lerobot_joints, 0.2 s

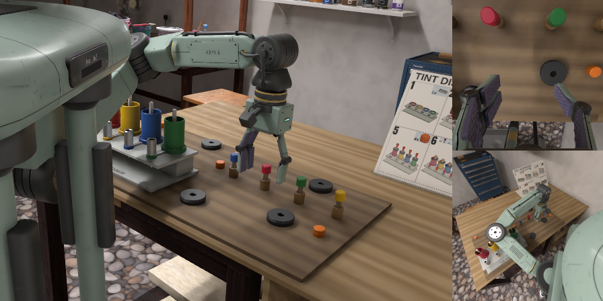R joints 11 114 73 106 -118 -98 -89, 374 -410 106, 0 1 -100, -56 -83 -1, 78. Torso joints 597. Base. Camera -534 -393 498, 93 6 -36, 9 -99 6
{"j1.pos": 11.3, "j2.pos": 114.0, "j3.pos": 73.5, "j4.pos": 105.9, "j5.pos": -117.8, "j6.pos": -98.4, "j7.pos": -88.8, "grip.pos": 65, "t1.pos": 596.9, "forward.pos": 0.0, "left.pos": 0.0, "turn_left.pos": 0.0}

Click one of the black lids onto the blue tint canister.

{"j1.pos": 17.3, "j2.pos": 112.7, "j3.pos": 78.0, "j4.pos": 104.3, "j5.pos": -114.9, "j6.pos": -95.2, "j7.pos": -90.8, "grip.pos": 65, "t1.pos": 596.8, "forward.pos": -0.1, "left.pos": 0.0, "turn_left.pos": 0.0}
